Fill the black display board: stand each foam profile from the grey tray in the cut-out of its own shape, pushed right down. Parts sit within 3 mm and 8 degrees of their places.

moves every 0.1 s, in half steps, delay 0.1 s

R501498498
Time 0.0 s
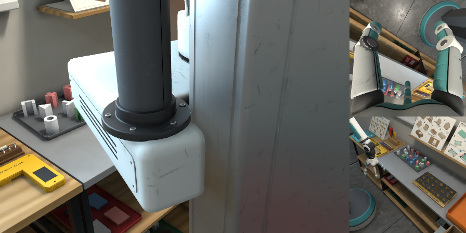C530 R552592483500600500412500453159t500410647i585472647m553573647r447573647l415472647e533450423

Ri502499499l498499499
Ri510497495l490497495
Ri519494490l481494490
Ri518494489l482494489
Ri517495487l483495487
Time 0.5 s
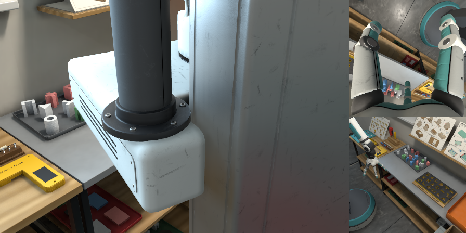C530 R552592483500600500412500453159t500410647i600467640m553573647r447573647l400467640e533450423

Ri509497492l491497492
Ri509497492l491497492
hold
Ri504499496l496499496
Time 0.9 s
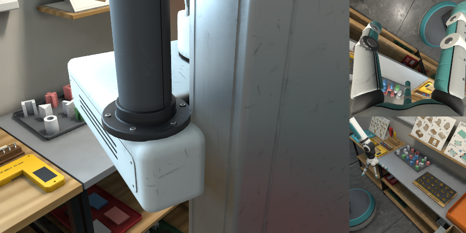C530 R552592483500600500412500453159t500410647i611464631m553573647r447573647l389464631e533450423

R499492497t500504500m498497500r502497500
R499484497t500507500m496494500r504494500
R499478497t500510500m494492500r506492500
R499476497t500510500m494492500r506492500
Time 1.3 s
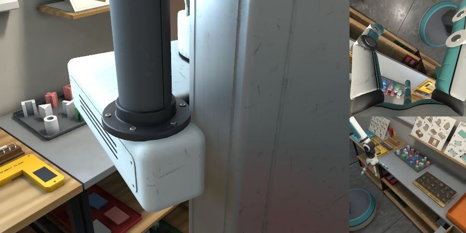C530 R552590483500600500412500453152t500416647i613464629m549568647r451568647l387464629e532449421

R501482498t500508500m494492500r506492500
R501492498t500506500m494492500r506492500
Rt500505500m494491500r506491500
Rt500506500m494491500r506491500
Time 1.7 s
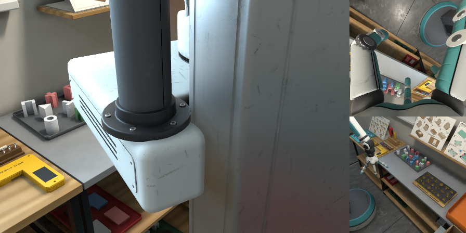C530 R552587483500600500412500453125t500427647i613463629m541556647r459556647l387463629e532448419

Rt500507500m494491500r506491500
Rt500508500m493491500r507491500
Rt500508500m493491500r507491500
R499496497t500508500m493491500r507491500
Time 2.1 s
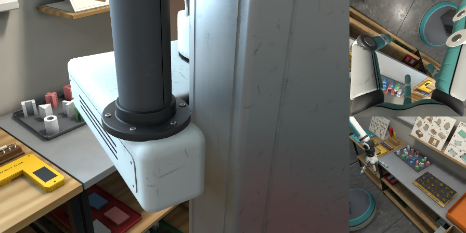C530 R552587483500600500412500453104t500436647i613463629m534546647r466546647l387463629e532448419

Rt500508500m493491500r507491500
Rt500508500m493491500r507491500
Rt500509500m493491500r507491500
Rt500509500m493490500r507490500
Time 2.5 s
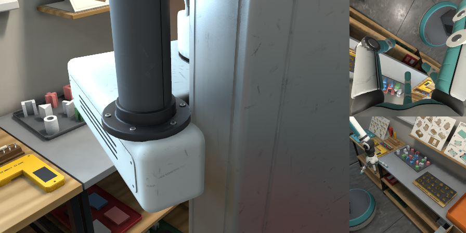C530 R552587483500600500412500453076t500447647i613463629m525534647r475534647l387463629e531447419

Rt500510500m493490500r507490500
Rt500511499m493490499r507490499
Rt500511499m493491499r507491499
Rt500511500m493491500r507491500 B501499500
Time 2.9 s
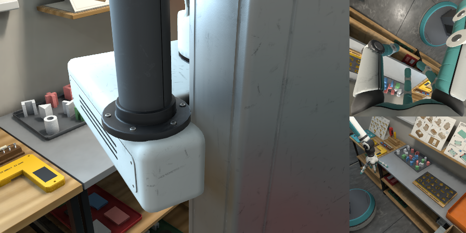C530 R552587483500600500412500453048t500461646i613463629m516523647r484523647l387463629e532447419

Rt500511500m497496500r503496500 B503495500
R501500498t500511500m497496500r503496500 B507489500
Rt500511500m498496500r502496500 B512483500
Rt500508500m499499500r501499500 B517477500
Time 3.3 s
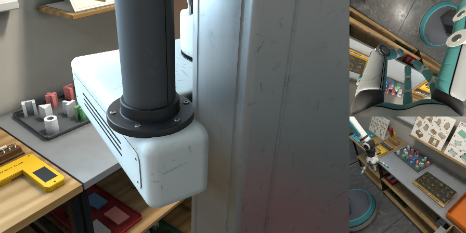C530 R554586486500600500412500453031t500473647i613463629m512518647r488518647l387463629e533447421

Rt500505497i498500502m496494497r504494497l502500502 B521471500
Rt500501500i500500501m499499500r501499500l500500501 B524465500
Rt500502501 B527460500
Rt500507497i499501501m497495497r503495497l501501501 B531456500
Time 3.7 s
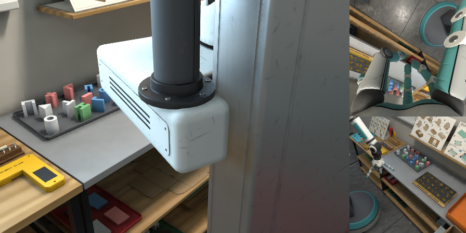C530 R562587501500600500412500453022t500479646i613463629m510514646r490514646l387463629e540447435

Rt500500501i500500499m501500500r499500500l500500499 B534452499
Rt500499501i502499498l498499498 B536449499
Rt500498502m502503502r498503502 B537446500
B539444500
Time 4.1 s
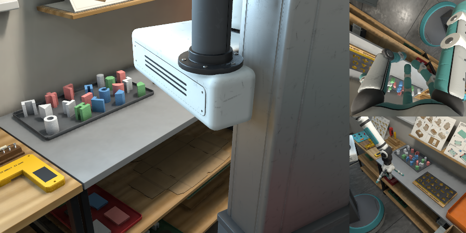C530 R576587528500600500412500453021t500481647i612464630m511514646r489514646l388464630e555447464

Ri501500499l499500499 B540443500
B540443500
B540443500
B539444500
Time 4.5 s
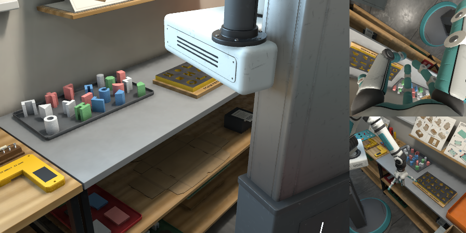C530 R588587552500600500412500453021t500481647i612464630m511515647r489515647l388464630e566447485

B538445500
B537447499
B535451499
B532455500
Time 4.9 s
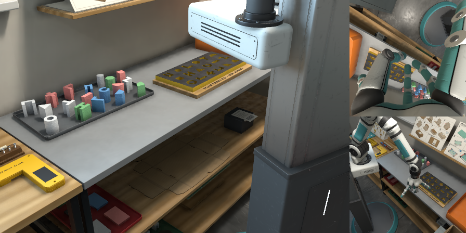C530 R602587578500600500411500454021t500481647i613464629m511515647r489515647l387464629e580447511

B529459500
B525463500
B522468500
B518474500
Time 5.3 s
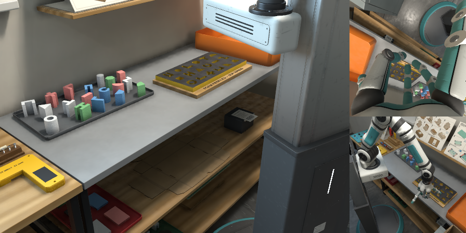C530 R612587597500600500411500453021t500481647i613464629m511515647r489515647l387464629e590447531

B514480500
B510486500
B505492500
hold
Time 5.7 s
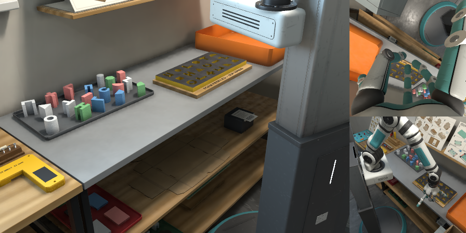C530 R617587606500600500411500453021t500481647i613464629m511515647r489515647l387464629e596447542

hold
hold
hold
hold
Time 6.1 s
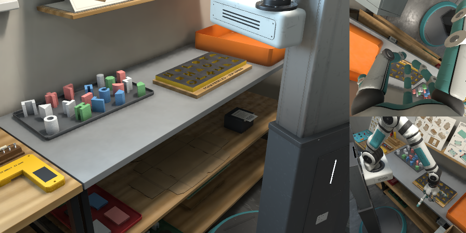C530 R617587606500600500411500454021t500481647i613464629m511515647r489515647l387464629e596447542

hold
hold
hold
R499502497
R501510498e500512500
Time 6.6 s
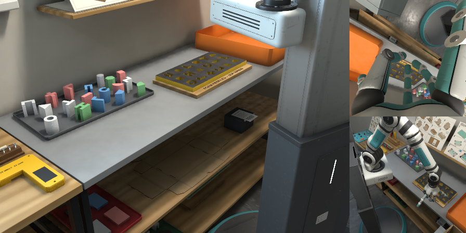C530 R617587606500600500411500453021t500481647i613464629m511515647r489515647l387464629e596448542

R501520498e500522500
R501528498e499530497
R499534497e498538499
R499542497e500542500
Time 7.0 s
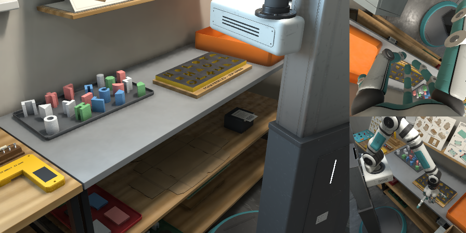C530 R617594606500600500411500454021t500481647i613464629m511515647r489515647l387464629e596454543

R501548498e502546505
R501550498e503546506
R500544500e501542503
R498538499e500540500
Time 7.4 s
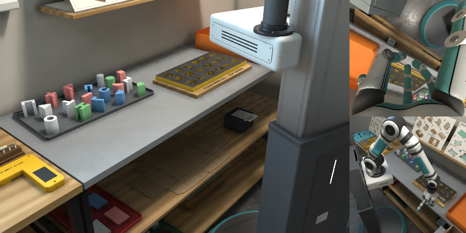C530 R617603606500600500411500453021t500481647i613464629m511515647r489515647l387464629e596462543

R499538497e500540500
R501536498e499538497
R501538498e501540498
R501540498e500542500
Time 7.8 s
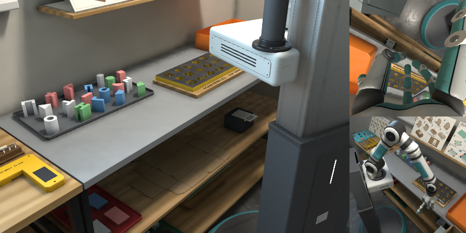C530 R617612606500600500411500453021t500481647i613464629m511515647r489515647l387464629e596471543

R501538498e500540500
R501536498e499538497
R499538497e500540500
R499538497e500540500
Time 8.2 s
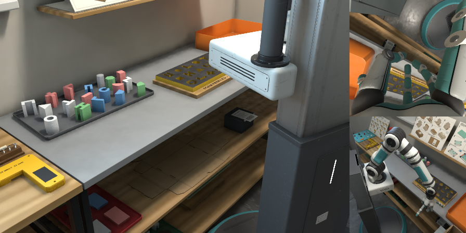C530 R617621606500600500411500453021t500481647i613464629m511515647r489515647l387464629e596480543

R500538500e500540500
R500538500e500540500
R499538497e500540500
R499538497e500540500
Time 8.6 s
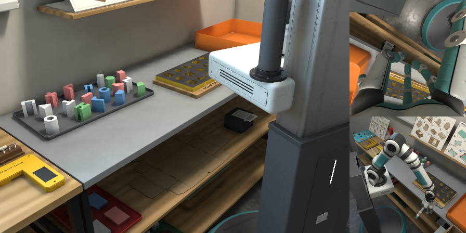C530 R617630606500600500411500453021t500481647i613464629m511515647r489515647l387464629e596489544

R501540498e500540500
R501538498e500540500
R501536498e499538497
R501538498e500540500
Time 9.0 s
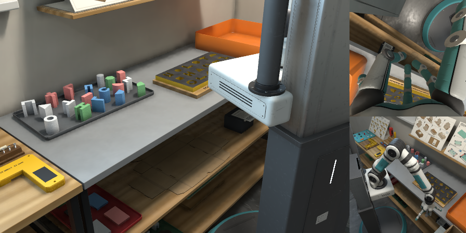C530 R617639606500600500411500453021t500481647i613464629m511515647r489515647l387464629e596498543

R499538497e500540500
R498536499e498540499
R500536500e498540499
R501534498e499540497
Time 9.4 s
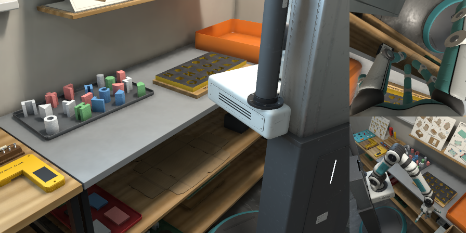C530 R617649606500600500411500453021t500481647i613464629m511515647r489515647l387464629e596509543

R501528498e498536492
R499520497e498526495
R499510497e500512500
hold
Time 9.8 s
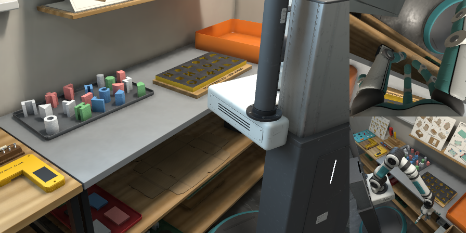C530 R617653606500600500411500453021t500481647i613464629m511515647r489515647l387464629e596514542

hold
R489490494500504500500
R475478491500510500500
R452462483500518500500
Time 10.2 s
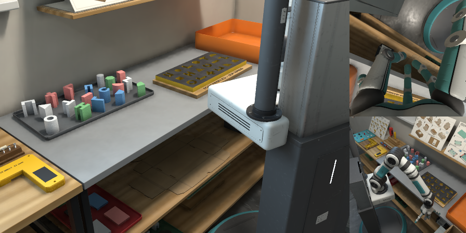C530 R615652605500600500410500456021t500481647i613464629m511515647r489515647l387464629e595513541

R433450477500526500500
R413448471500534500500
R400456467500540500500
R393470463499544502500
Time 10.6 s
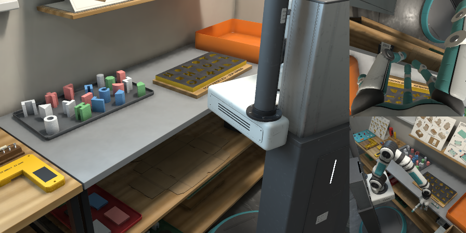C530 R596641599501600500402501481021t500481647i613464629m511515647r489515647l387464629e586506527

R389482461499546502500
R388492463499546502500
R389498465499544502500
R389500465499544502500
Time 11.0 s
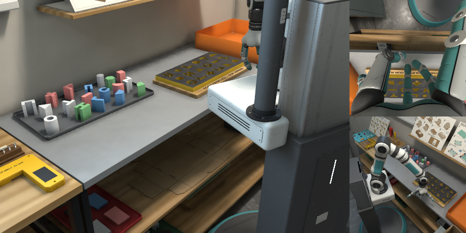C530 R571638591501600500401501515021t500481647i613464629m511515647r489515647l387464629e579504519

R388500463501546503500
R388500463501546503500
R388500463499544502500
R388500463499544502500
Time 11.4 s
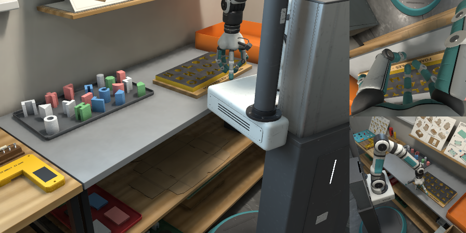C530 R550638583501600501411501545021t500481647i613464629m511515647r489515647l387464629e576503516

R390500464498546504500
R389500465498546504500
R387500464499544502500
R387500464501544503500
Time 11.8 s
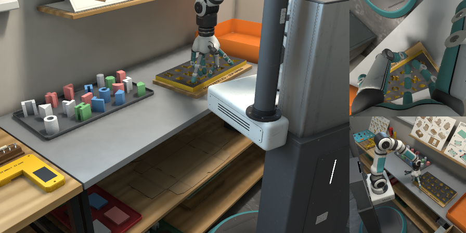C530 R525638575501600500431501573021t500481647i613464629m511515647r489515647l387464629e570504517

R390500464501546503500
R390500464499546502500
R387500464499544502500
R387500464498544504500
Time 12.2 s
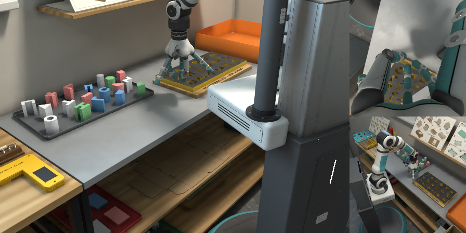C530 R497638565501600500464500593021t500481647i613464629m511515647r489515647l387464629e557508519

R389498465498546504500
R389498465501546503500
R388500463501544503500
R388502463499544502500
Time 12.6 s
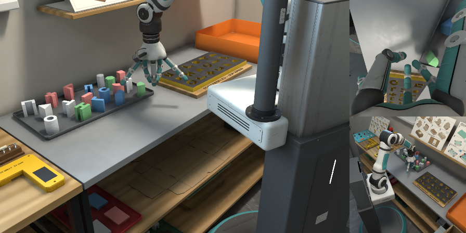C530 R475638558501600500494500600021t500481647i613464629m511515647r489515647l387464629e547511519

R390502464499546502500
R389504465499546502500
R392508464501544503500
R402512467501540503500
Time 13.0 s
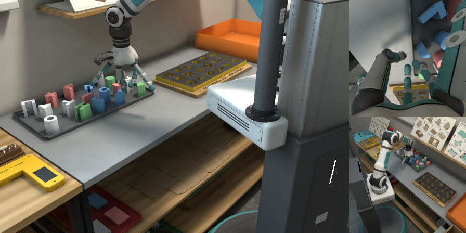C530 R448640548501600500532500595021t500481647i613464629m511515647r489515647l387464629e528522519

R416512471499534502500
R441510479499526502500
R464508487501516503500
R485502494
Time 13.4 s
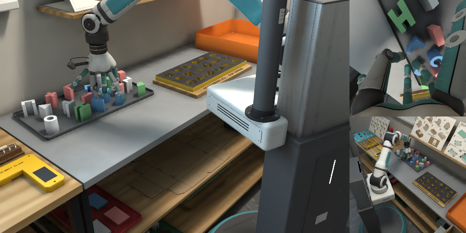C530 R433643543501600500551500586021t500481647i613464629m511515647r489515647l387464629e519530518

R496498498
R500498500499500502500
R503498499
R503498499
